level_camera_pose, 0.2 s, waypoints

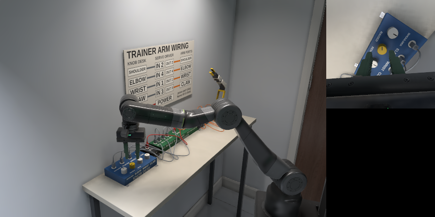R -132 548 943, 0 100 0, -100 0 5, 34. Base. Camera 1463, 0 34 94, 100 1 0
R467637486500600500400500505034 B500500500

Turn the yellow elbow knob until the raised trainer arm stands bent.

R467639486500600500400500505034
